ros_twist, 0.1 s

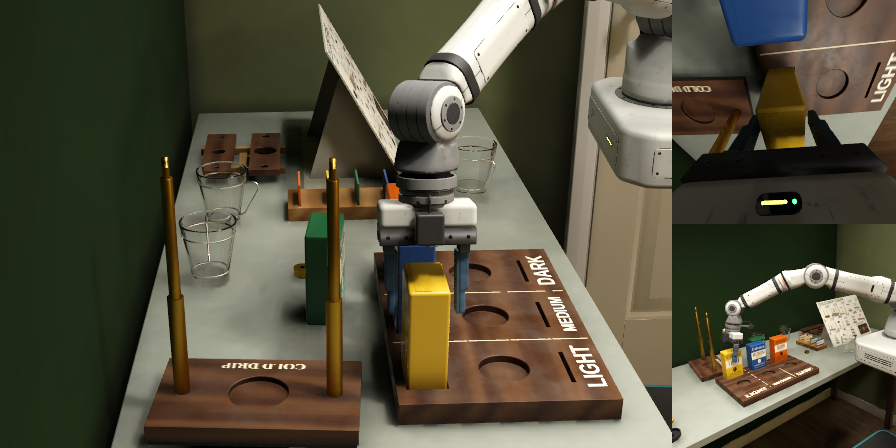R 484 645 123, -2 21 -98, -100 -8 0, 68. Base. Camera 533 1732 685, 5 -92 -39, -100 -5 -1

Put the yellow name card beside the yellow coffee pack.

twist: {linear: {x: 0.001, y: 0.001, z: 0.059}, angular: {x: 0.00, y: 0.00, z: 0.00}}
gripper: {position: 0.068}
cmd_vel: {linear: {x: 0.000, y: 0.000}, angular: {z: 0.00}}
